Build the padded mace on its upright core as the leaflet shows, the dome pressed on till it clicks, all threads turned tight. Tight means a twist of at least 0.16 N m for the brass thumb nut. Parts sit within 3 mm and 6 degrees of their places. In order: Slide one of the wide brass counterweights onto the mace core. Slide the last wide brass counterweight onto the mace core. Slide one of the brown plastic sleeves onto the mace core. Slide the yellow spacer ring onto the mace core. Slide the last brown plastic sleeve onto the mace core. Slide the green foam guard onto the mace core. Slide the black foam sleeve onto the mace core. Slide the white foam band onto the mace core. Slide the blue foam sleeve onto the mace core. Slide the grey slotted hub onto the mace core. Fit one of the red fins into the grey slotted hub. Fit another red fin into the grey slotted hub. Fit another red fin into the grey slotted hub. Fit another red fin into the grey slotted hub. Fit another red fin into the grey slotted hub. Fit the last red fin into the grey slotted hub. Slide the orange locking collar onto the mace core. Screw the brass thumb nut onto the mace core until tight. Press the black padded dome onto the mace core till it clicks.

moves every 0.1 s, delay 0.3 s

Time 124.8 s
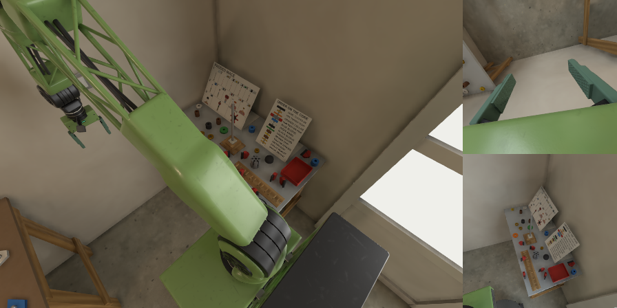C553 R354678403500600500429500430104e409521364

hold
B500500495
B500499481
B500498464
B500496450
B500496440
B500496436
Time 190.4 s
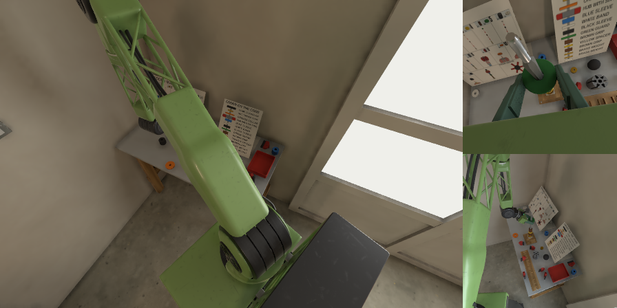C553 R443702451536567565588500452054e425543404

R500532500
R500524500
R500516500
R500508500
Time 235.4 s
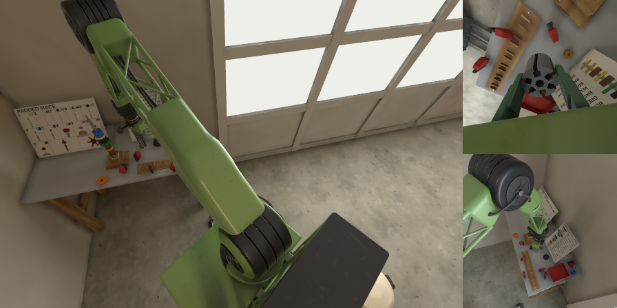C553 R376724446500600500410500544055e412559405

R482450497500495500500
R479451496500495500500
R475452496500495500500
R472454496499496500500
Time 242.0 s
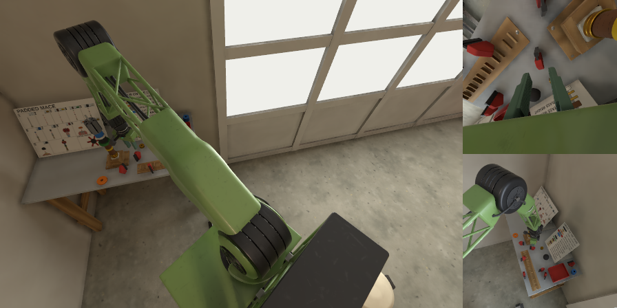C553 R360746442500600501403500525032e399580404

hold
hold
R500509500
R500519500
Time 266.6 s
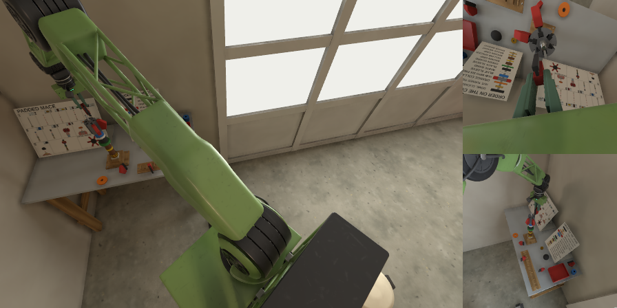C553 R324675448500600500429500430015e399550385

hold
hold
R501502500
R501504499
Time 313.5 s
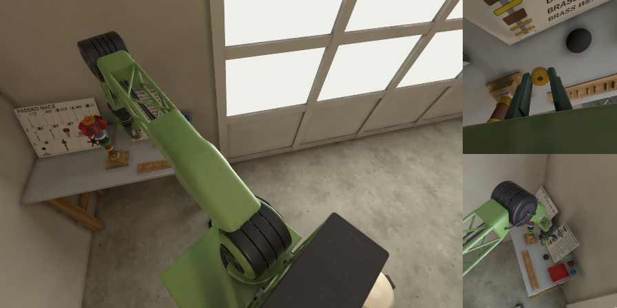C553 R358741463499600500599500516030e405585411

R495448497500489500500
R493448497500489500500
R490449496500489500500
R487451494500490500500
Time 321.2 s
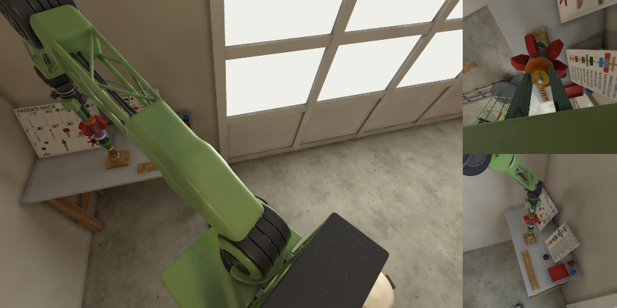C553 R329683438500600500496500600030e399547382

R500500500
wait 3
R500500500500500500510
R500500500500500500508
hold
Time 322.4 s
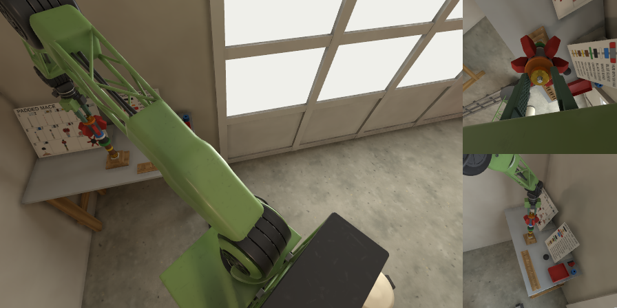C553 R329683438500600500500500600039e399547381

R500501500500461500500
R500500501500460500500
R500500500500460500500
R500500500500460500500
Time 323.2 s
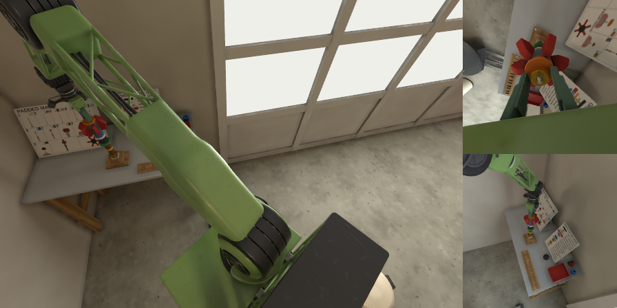C553 R329683438500600500413500549039e399547382

R500500500500460500500
R500500500500460500500
R500500500500460500500
R500500500500460500500
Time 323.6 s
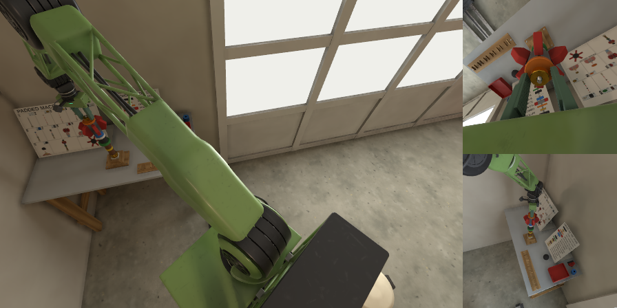C553 R329683438500600500400500498039e399547382

R500500500500460500500
R500500500500460500500
R501500500500460500500
R500500500500460500500
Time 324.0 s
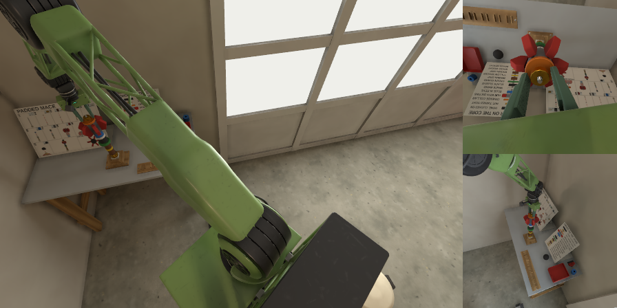C553 R329683438500600500425500434039e399547382

R500500500500460500500
R500500500500460500500
R500500500501460500500
R500500500501460500500
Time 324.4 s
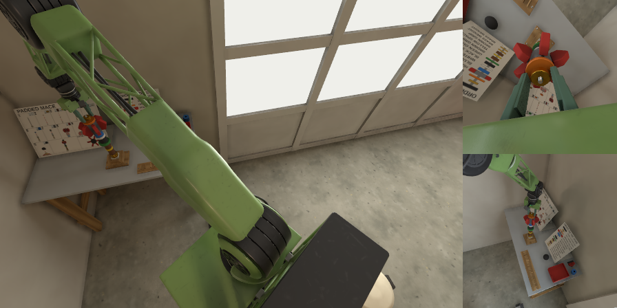C553 R329683438500600500470500405039e399547382

R500500500500460500500
R500500500500460500500
R500500500500460500500
R500500500500460499500
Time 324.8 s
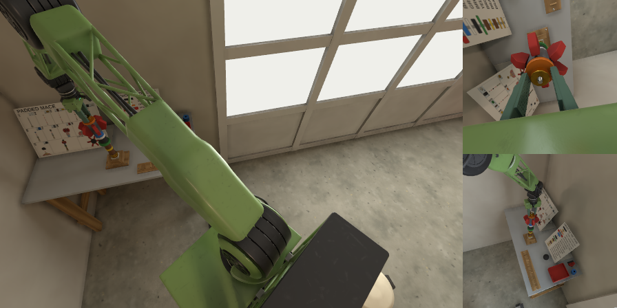C553 R329683438500600500538500407039e399547382

R500500500500460500500
R500500500500460500500
R500500500500460500500
R500500500500460500500
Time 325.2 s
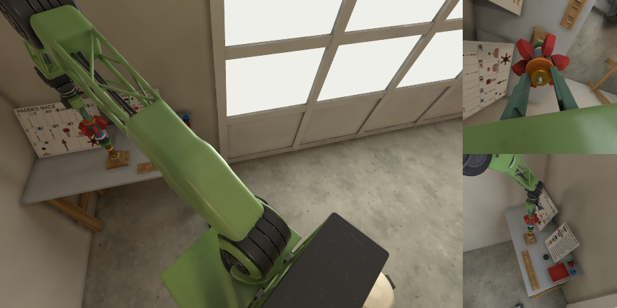C553 R329683438500600500580500440039e399547382

R500500500500460500500
R500500500500460500500
R500500500500461500500
R500500500500474500500
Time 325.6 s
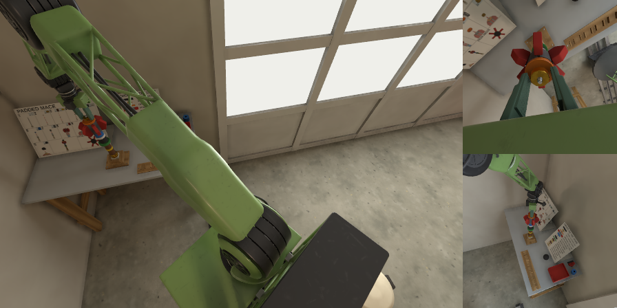C553 R329683438500600500600500498039e399547382

R500500500500490500500
hold
R500500500500500500486
hold
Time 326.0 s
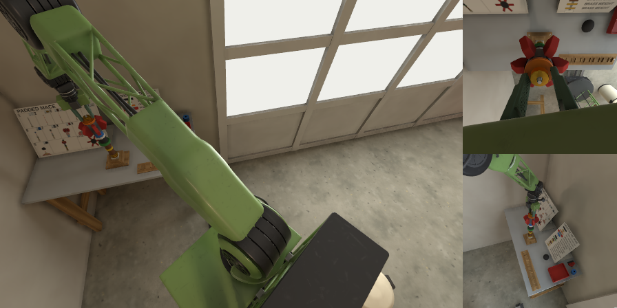C553 R329683438500600500587500550039e399547382

hold
hold
R500500500500502500500
R500500500500514500493
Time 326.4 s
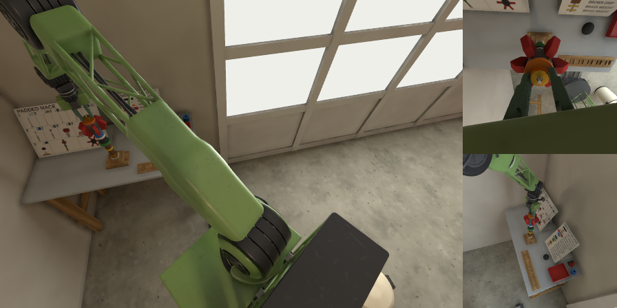C553 R329683438500600500586500551031e399547382

R500500500500530500504
R500500500500539500500
R500500500500540500500
R500500500500540500500
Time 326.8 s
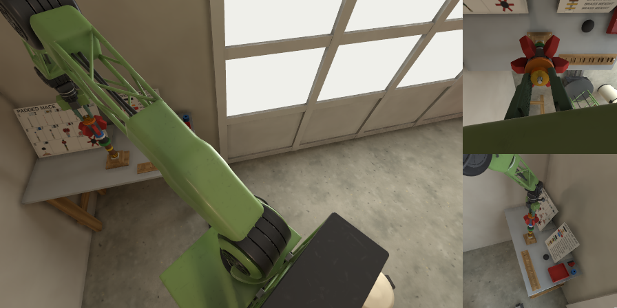C553 R329683438500600500591500542030e399547382

R500500501500540500500
R500500501500540500500
R500500500500540500500
R500500500501540500500
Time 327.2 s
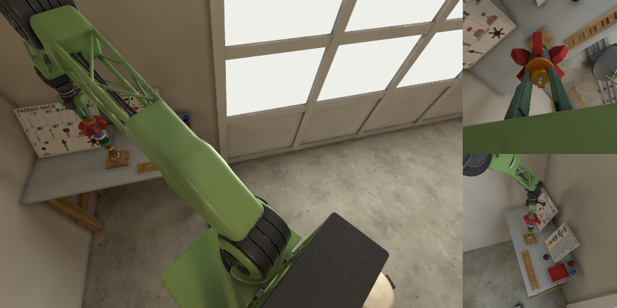C553 R329683438500600500597500476030e399547382

R500500500501540500500
R500500500500540500500
R500500500500540500500
R500500500500540500500
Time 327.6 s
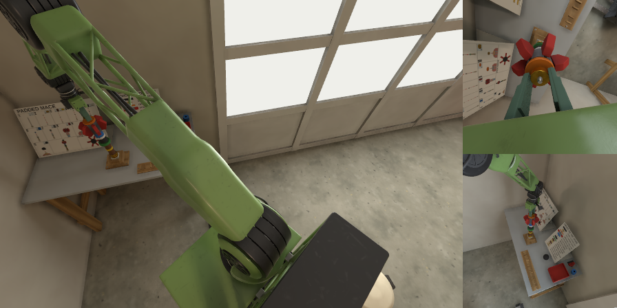C553 R329683438500600500571500429030e399547382

R500500500500540500500
R500500501500541500500
R500500501500541500500
R500500500500540500500
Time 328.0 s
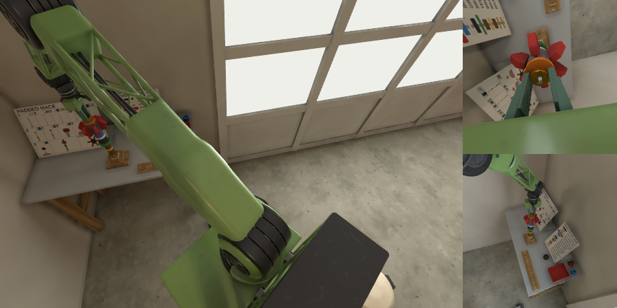C553 R329683438500600500517500401030e399547382

R500500500501540500500
R500500500501540500500
R500500500500540500500
R500500500500540500500
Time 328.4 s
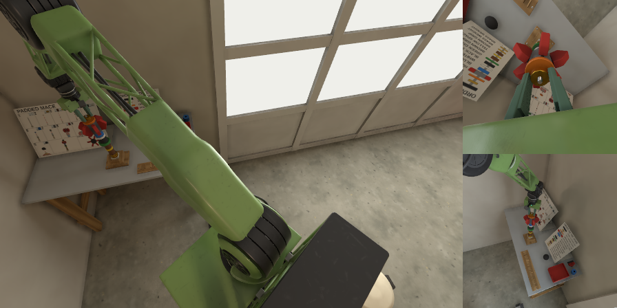C553 R329683438500600500456499410030e399547382

R500500500500540500500
R500500500500540500500
R500500501500540500500
R500500500500540500500
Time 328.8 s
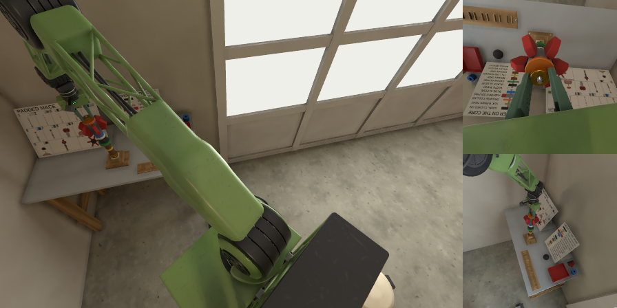C553 R329683438500600500409500459030e399547382

R500500500500540500500
R500500500500540500500
R500500500500540500500
R500500500500540500500
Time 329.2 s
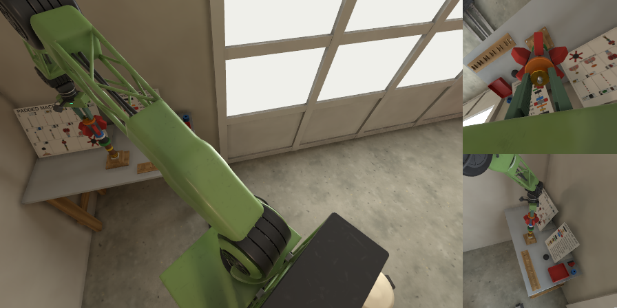C553 R329683438500600500401500512030e399547382

R500500500500541500500
R500500500500541500500
R500500500500540500500
R500500500500540500500
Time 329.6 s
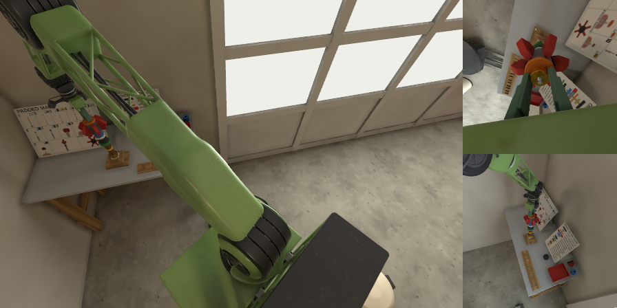C553 R329683438500600500426500567030e399547382

R500500500500537500500
R500500500500523500500
hold
hold
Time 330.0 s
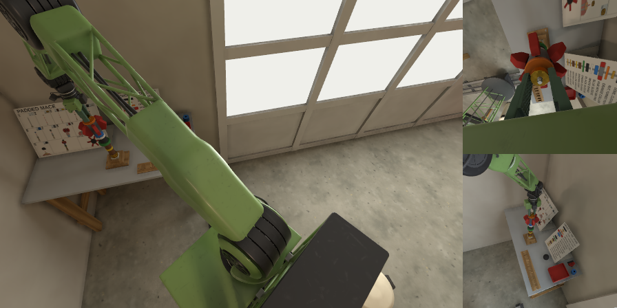C553 R329684438500600500487500599030e399547382

hold
R500500500500500500510
R500500500500500500507
hold
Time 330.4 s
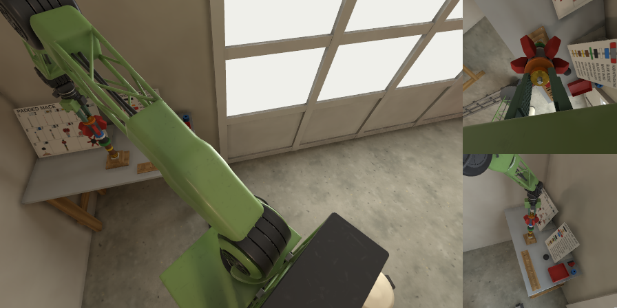C553 R329684438500600500500500600030e399547382

hold
R500500500500491500500
R500500500500474500500
R500500500500463500500
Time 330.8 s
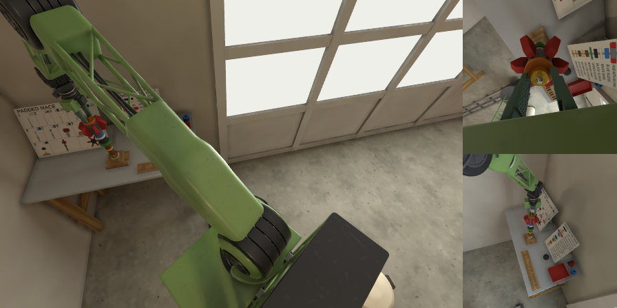C553 R329684438500600500500500600038e399547382

R500500500500460500500
R500500500500460500500
R500500500500460500500
R500500500500460500500
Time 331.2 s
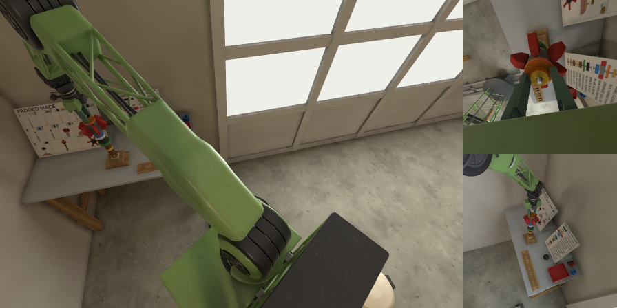C553 R329684438500600500467500594038e399547382

R500500500500460500500
R500500500500460500500
R500500500500460500500
R500500500500460500500
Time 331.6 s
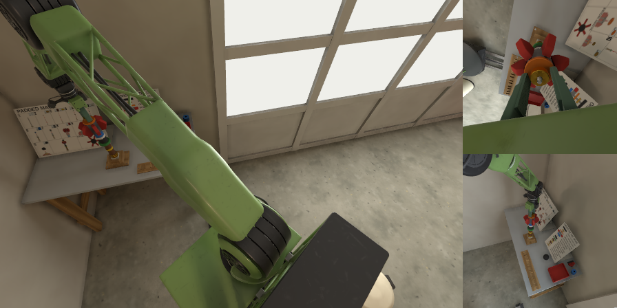C553 R329684438500600500414500551038e399547382

R500500500500460500500
R500500500500460500500
R500500500500460500500
R500500500500460499500
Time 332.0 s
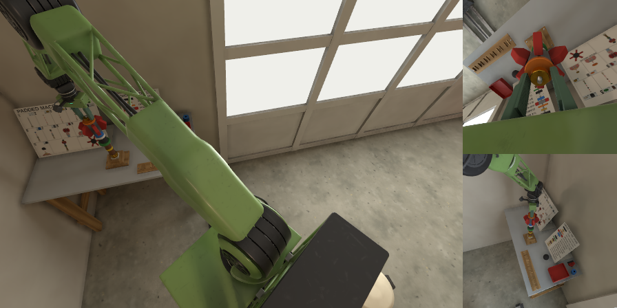C553 R329684438500600500400500499038e399547382

R500500500500460499500
R500500500500460500500
R500500500500460500500
R500500500500460500500
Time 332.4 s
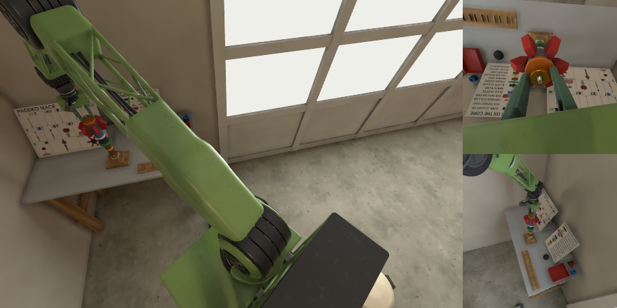C553 R329683438500600500419500441038e399547382

R500500500500460500500
R500500500500460500500
R500500500500460500500
R500500500500460500500
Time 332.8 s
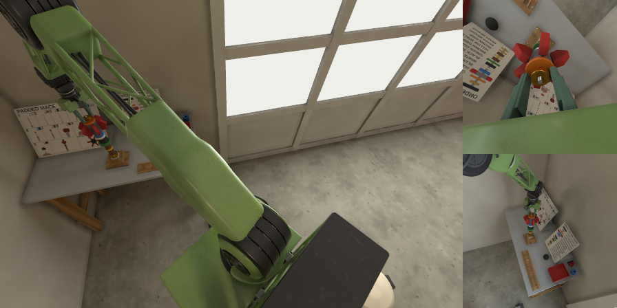C553 R329684438500600500476500403038e399547382

R500500500500460500500
R500500500500460500500
R500500500500460500500
R500500500500460500500
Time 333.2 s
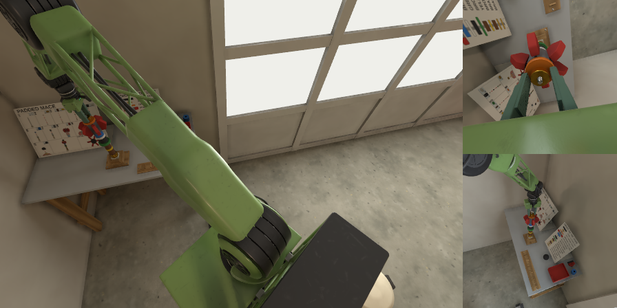C553 R329684438500600500536500407038e399547382

R500500500500460500500
R500500500500460500500
R500500500500460500500
R500500500500460500500
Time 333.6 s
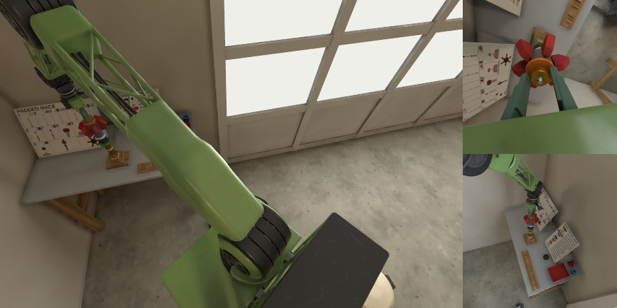C553 R329683438500600500579500439038e399547382

R500500500500460500500
R500500500500460500500
R500500500500461500500
R500500500500472500500
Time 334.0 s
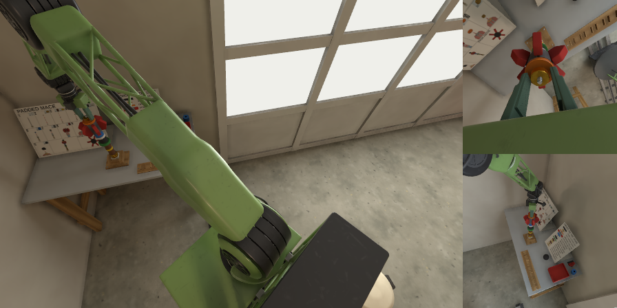C553 R329684438500600500600500504038e399547382

hold
R500500500500498500500
R500500500500500500486
hold
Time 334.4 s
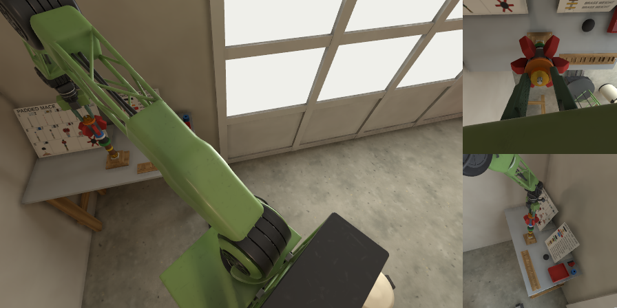C553 R329684438500600500587500549038e399547382

hold
hold
hold
R500500500500512500492
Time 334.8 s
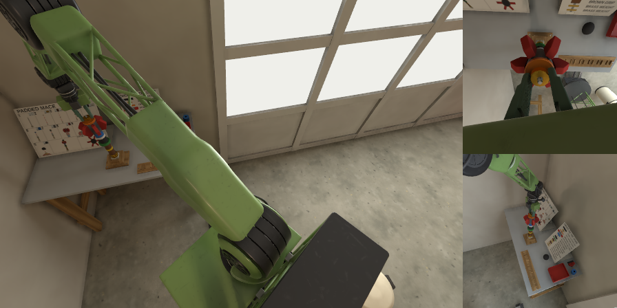C553 R329684438500600500586500550031e399547382

R500500500500529500500
R500500500500538500500
R500500500500540500500
R500500500500540500500
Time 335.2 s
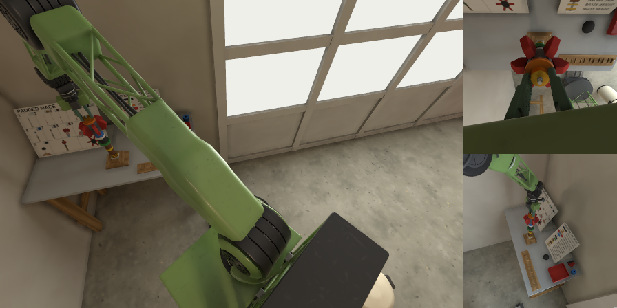C553 R329684438500600500593500538030e399547382

R500500500500540500500
R500500500500540500500
R500500500500541500500
R500500500500541500500
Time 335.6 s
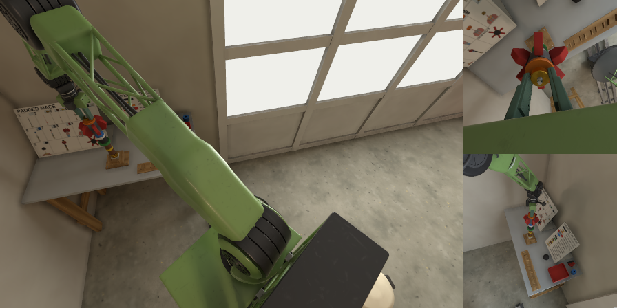C553 R329684438500600500599500485030e399547382

R500500500500540500500
R500500500500540500500
R500500501500540500500
R500500501500540500500
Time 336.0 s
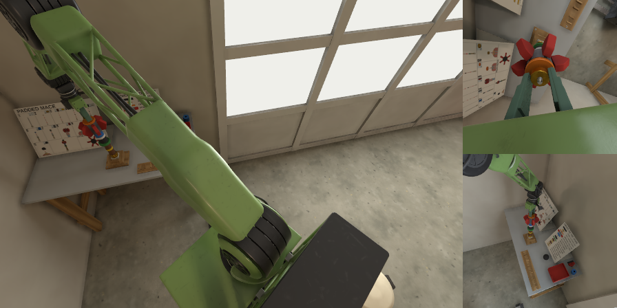C553 R329684438500600500571500430030e399547382

R500500500500540500500
R500500500500540500500
R500500500500540500500
R500500500500540500500
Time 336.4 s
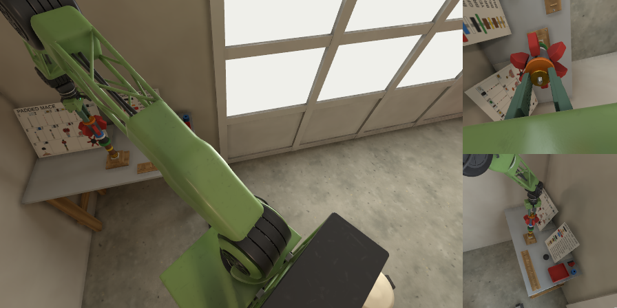C553 R329684438500600500510500401030e399547382

R500500500500540500500
R500500500500540500500
R500500500500540500500
R500500500500540500500
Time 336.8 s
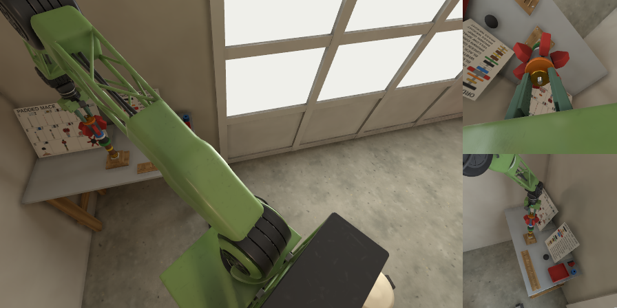C553 R329684438500600500451500413030e399547382

R500500500500540500500
R500500500500540500500
R500500500500541500500
R500500500500541500500
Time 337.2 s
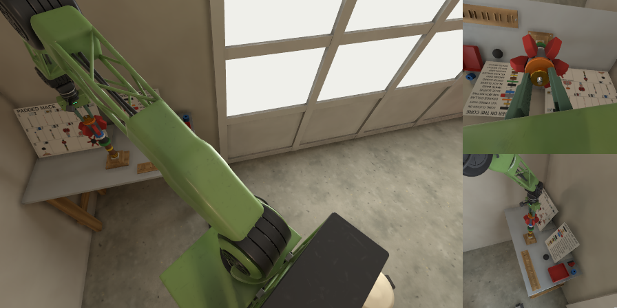C553 R329684438500600500413500451030e399547382

R500500500500540500500
R500500500500540500500
R500500500500540500500
R500500500500540500500
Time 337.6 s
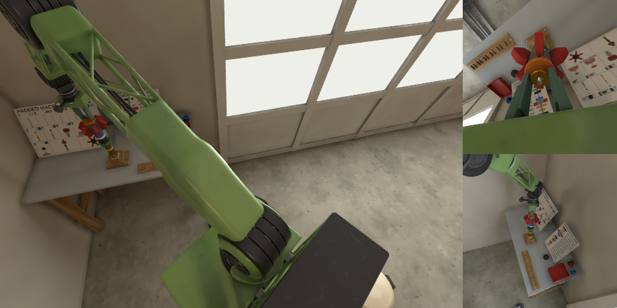C553 R329684438500600500401500511030e399547382

R500500500500540500500
R500500500500540500500
R500500500500540500500
R500500500500540500500
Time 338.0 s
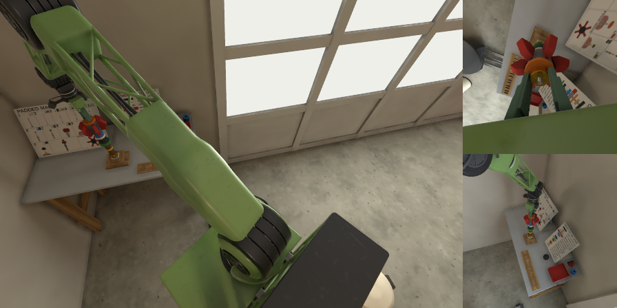C553 R329684438500600500431500572030e399547382

R500500500500538500500
R500500500500525500500
hold
hold
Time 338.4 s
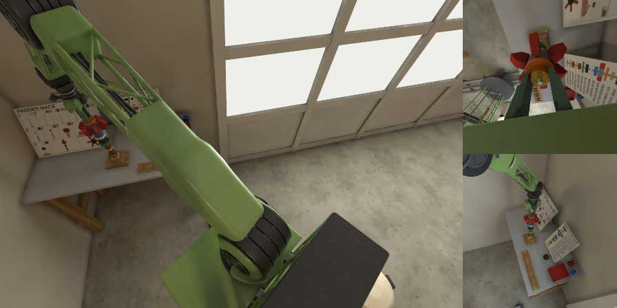C553 R329684438500600500478500598030e399547382

R500500501500500500500
R500500501500500500510
R500500500500500500508
hold
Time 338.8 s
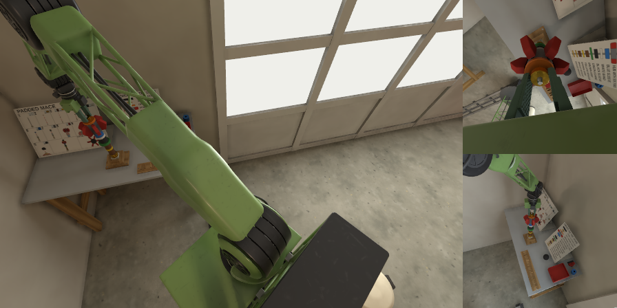C553 R329684438500600500500500600030e399547382

hold
R500500500500498500500
R500500500500485500500
R500500500500470500500
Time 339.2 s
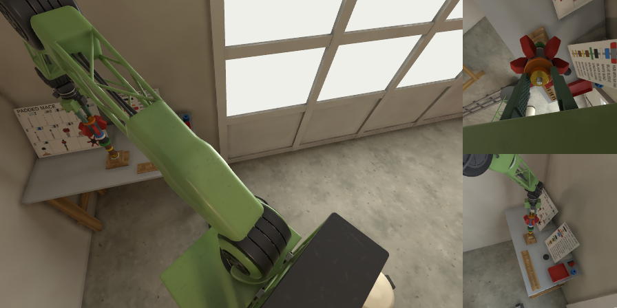C553 R329684438500600500500500600038e399547382

R500500500500462500500
R500500500500461500500
R500500500500461500500
R500500500500461500500
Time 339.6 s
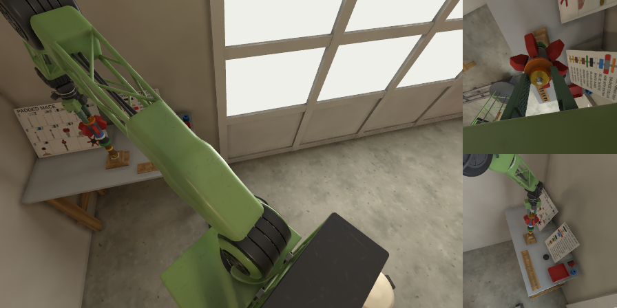C553 R329684438500600500469500595038e399547382

R500500500500461500500
R500500500500461500500
R500500500500461500500
R500500500500461500500
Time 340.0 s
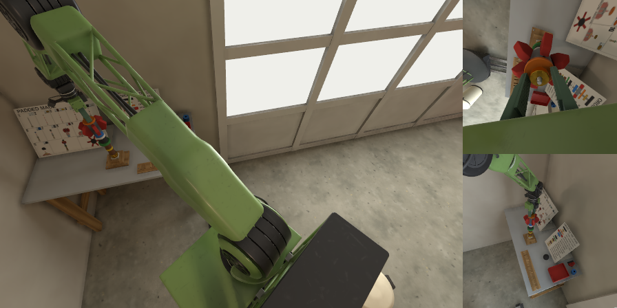C553 R329684438500600500421500561038e399547382

R500500500500461500500
R500500500500461500500
R500500500500461500500
R500500500500461500500
